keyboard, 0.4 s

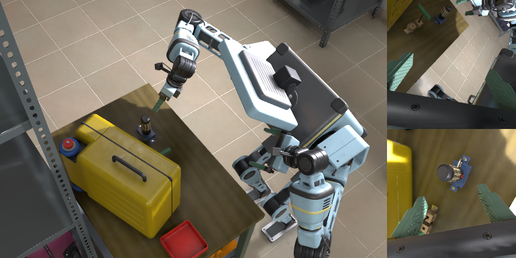R -83 1440 1144, -46 88 -14, 29 30 91, 77. L 267 1254 821, -60 55 58, 40 -42 81, 110. Base. Camera 1630, 3 82 58, 100 -4 0

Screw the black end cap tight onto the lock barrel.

esc
